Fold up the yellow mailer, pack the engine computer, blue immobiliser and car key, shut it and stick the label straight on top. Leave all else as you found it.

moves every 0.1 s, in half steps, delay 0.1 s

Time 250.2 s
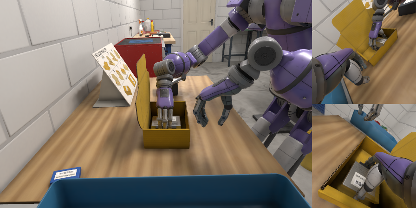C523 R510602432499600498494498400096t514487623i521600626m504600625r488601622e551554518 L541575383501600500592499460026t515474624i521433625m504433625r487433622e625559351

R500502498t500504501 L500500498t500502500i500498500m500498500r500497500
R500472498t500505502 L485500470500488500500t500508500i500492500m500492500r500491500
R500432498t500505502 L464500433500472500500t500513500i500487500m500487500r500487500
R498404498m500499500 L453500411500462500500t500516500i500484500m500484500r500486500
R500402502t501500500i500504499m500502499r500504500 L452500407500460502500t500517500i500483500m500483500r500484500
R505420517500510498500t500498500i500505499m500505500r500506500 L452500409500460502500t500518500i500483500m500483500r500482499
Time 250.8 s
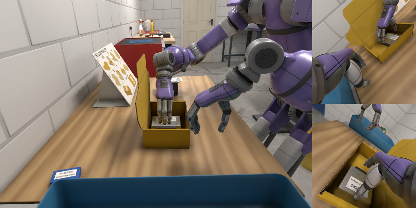C523 R510590432499600498494498400095t515491624i521600626m504602626r488601622e548551519 L535575371502600500597498476052t515486624i521419625m504419625r487419622e622558350

R512438535500522498500t500497499 L452500407498458500500t500518500i500484500m500483500r500485499
R517466556502536500500t500497499i500502499m500502500 L452500409498460500500t500515499m500486500r500486500
R522482571502546500500 L453498411498462502500i500493499r500491500
R523492579502552498500 L453498411498462502500
R523494579502554498500 L453500411498460500500
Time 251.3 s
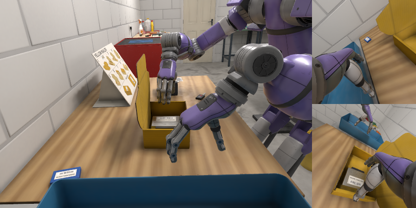C523 R514576443499600499470499405096t515488623i521605624m504606625r488607622e551547531 L522575347501600501599499512096t515512623i521397625m504395625r487394622e614556349

R524496581502554500500 L450500409498460500500
R525494577500552500500 L453500411498460502500
R517496556500536500500 L452500407498460502500
L453500411498460502500
R500502502502502498500 L450500409498460500500
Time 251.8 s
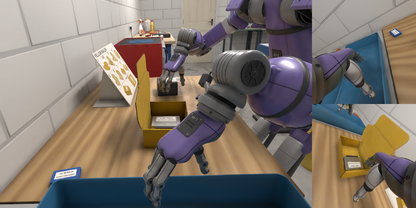C523 R520575461499600499433499426096t515488623i521606624m504606625r488607622e564545548 L511575326500600501590499543096t515513623i521394624m504394625r487393622e600552349

R500500498 L451500411498462500500
L468498440498474500500
L486498476
hold
hold
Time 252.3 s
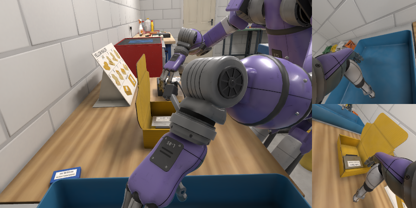C523 R520575463500600500431500428096t515488623i521606624m504606625r488607622e564545548 L500575306500600501574499568096t515513623i521394624m504394625r487393622e586543350

hold
hold
B501502493
B502506481
B504512466
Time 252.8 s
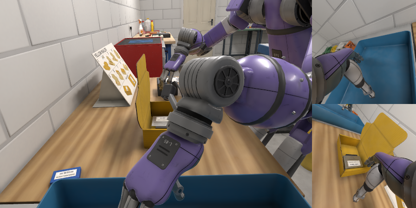C523 R520575464500600500430500429096t515488623i521606624m504606625r488607622e564545548 L498575307500600500574500567096t515513623i521394624m504394625r487393622e585544350

B506517451
B507520440
B508522431
B509523428
B510524425
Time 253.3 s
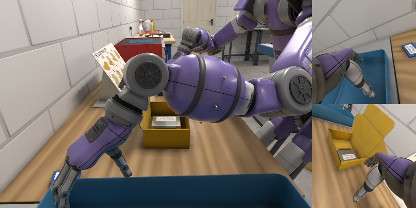C523 R522575475500600500417500444096t515488623i521606624m504606625r488607622e581545549 L470575326500600500586500550096t515513623i521394624m504394625r487393622e565544351

B510524426
B509523432
B507520442
B505516452
B504511465
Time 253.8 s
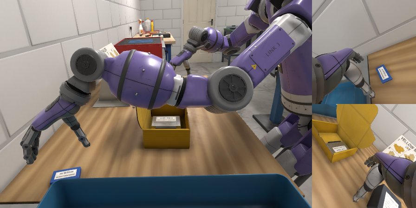C523 R527575487500600500407500464096t515488623i521606624m504606625r488607622e603545545 L442575354500600500595500530096t515513623i521394624m504394625r487393622e538544357

B502506481
hold
hold
hold
hold
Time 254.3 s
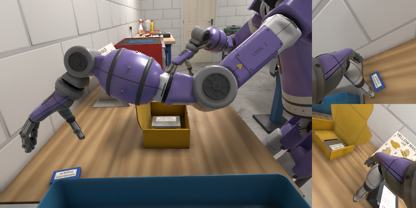C523 R529575491500600500404500471096t515488623i521606624m504606625r488607622e609545544 L436575364500600500597500523096t515513623i521394624m504394625r487393622e532544360

hold
hold
hold
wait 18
L499538504500502502500
L497578507498502502500
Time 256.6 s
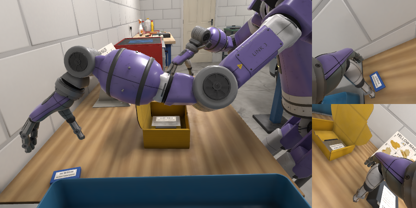C523 R529575491500600500404500471096t515488623i521606624m504606625r488607622e609545544 L435575364499600500597500523096t515513623i521394624m504394625r487393622e532544360

L499596506
L500588502500500502500
L500554500500500502500
L500520500
hold
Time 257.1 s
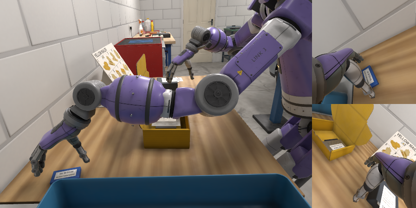C523 R529575491500600500404500471096t515488623i521606624m504606625r488607622e609545544 L435595365499600500598501522096t515513623i521394624m504394625r487393622e535549363

L500500500
hold
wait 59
L500526498
L497550496
L500548498
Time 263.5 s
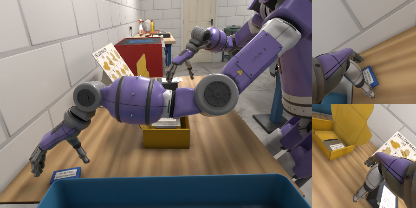C523 R529575491500600500404500471096t515488623i521606624m504606625r488607622e609545544 L435596364498600500597502522096t515513623i521394624m504394625r487393622e534549364

L500528500
L500514500
hold
L500502500
hold
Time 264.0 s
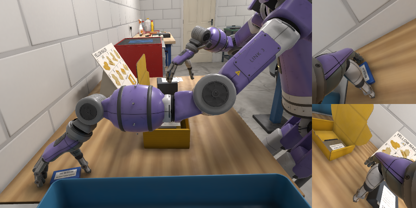C523 R529575491500600500404500471096t515488623i521606624m504606625r488607622e609545544 L435603364498600500598502522096t515513623i521394624m504394625r487393622e534549366

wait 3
Lt500495501i500503501m500501500r500501500
Lt500488501i500511501m500507500r500507500
Lt500484501i500516501m500512500r500512500
Lt500486500i500513500m500513500r500512500
Lt500492501i500505500m500512500r500512500
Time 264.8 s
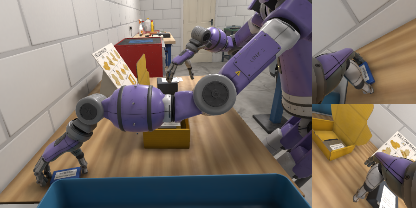C523 R529575491500600500404500471096t515488623i521606624m504606625r488607622e609545544 L435603364498600500598502522081t515501624i521409625m504403625r487403622e534549366

Lt500492500i500505500m500505500r500505500
Lt500498500i500501500m500505500r500505500
Lt500494500i500502500m500501500r500505500
Lt501480500i500510500m500505500r500502500
Lt502466497i499517499m500508499r500503500
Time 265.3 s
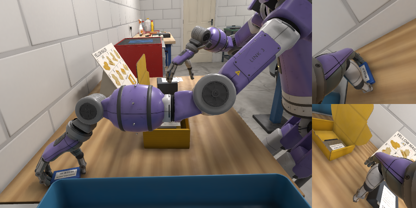C523 R529575491500600500404500471096t515488623i521606624m504606625r488607622e609545544 L435603364499600500598501522072t515498624i521412625m504411625r487412622e534549366

Lt502459494i499521498m500510499r501505500
hold
Lt502459493i500523498m500511499
Lt502460494i500522498
Lt502462494i500521498m500510499r500505500
Lt501466496i499519499m500509499
L500486500t501467496i499518499r500504500
L500460500t501468496m500508499
L506428499i500518499
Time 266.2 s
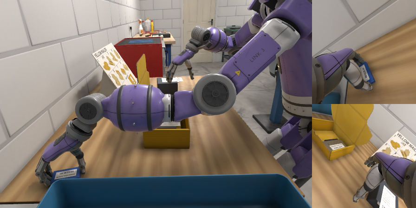C523 R529575491500600500404500471096t515488623i521606624m504606625r488607622e609545544 L435603364499600500598501522069t515496624i521412625m504412625r487412622e534549365

L516410497
L530408495
L545414490
L562428486t500469496
L578436481
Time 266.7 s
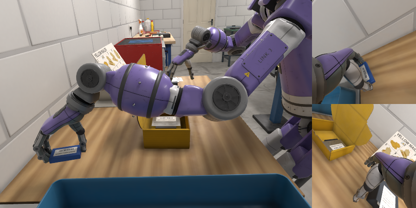C523 R529575491500600500404500471096t515488623i521606624m504606625r488607622e609545544 L440584364498600500597502522069t515496624i521412625m504412625r487412622e538550358

L560458486
L529480493
hold
Lt500470497i500517499
hold
